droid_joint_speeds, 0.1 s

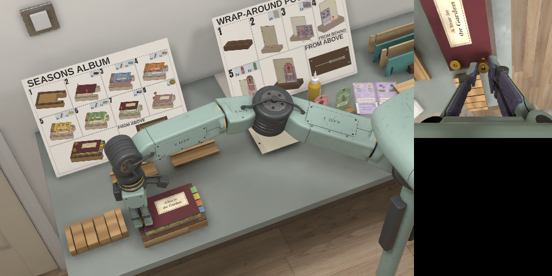R joints -43 102 -95 52 -77 94 -162, 467 625 98, 0 0 -100, -97 23 0, 20. Torso joints 617. Base. Camera -391 688 1337, 62 -19 -76, -39 -92 -9

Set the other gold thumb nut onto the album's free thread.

[0.08, -0.03, -0.01, 0.16, -0.01, -0.06, 0.07, 0.90, 0.000, 0.000, 0.000, 0.00]
